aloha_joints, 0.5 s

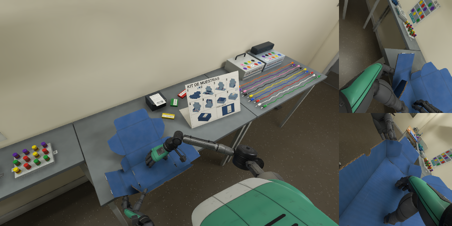R joints 63 32 -63 84 80 -60 -48, 547 -32 816, 16 0 -99, 9 100 1, 86, tips 15 -4 125, 21 97 125, 4 97 125, -12 98 122, -28 98 106. L joints -23 11 -14 137 -26 -45 135, 441 153 859, 82 -54 -21, -41 -80 44, 96, tips 16 12 123, 21 -102 125, 4 -106 126, -13 -107 122, -28 -103 103. Torso joints 227. Base. Camera 114 196 1752, 57 -38 -73, -53 -85 3
[-0.403, 0.199, -0.245, 2.387, -0.451, -0.778, 2.360, 1.00, 0.016, 0.012, 0.123, 0.021, -0.102, 0.125, 0.004, -0.106, 0.126, -0.013, -0.107, 0.122, -0.028, -0.103, 0.103, 1.106, 0.550, -1.101, 1.474, 1.402, -1.044, -0.836, 0.89, 0.015, -0.004, 0.125, 0.021, 0.097, 0.125, 0.004, 0.097, 0.125, -0.012, 0.098, 0.122, -0.028, 0.098, 0.106, 0.227, 0.000, 0.000, 0.000]

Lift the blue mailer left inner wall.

[-0.363, 0.187, -0.268, 2.375, -0.459, -0.853, 2.427, 1.00, 0.016, 0.012, 0.123, 0.022, -0.105, 0.124, 0.004, -0.105, 0.126, -0.013, -0.106, 0.122, -0.028, -0.104, 0.103, 1.079, 0.545, -1.100, 1.443, 1.422, -1.021, -0.883, 0.74, 0.018, 0.013, 0.127, 0.022, 0.090, 0.127, 0.004, 0.096, 0.125, -0.012, 0.097, 0.122, -0.028, 0.097, 0.106, 0.226, 0.000, 0.000, 0.000]
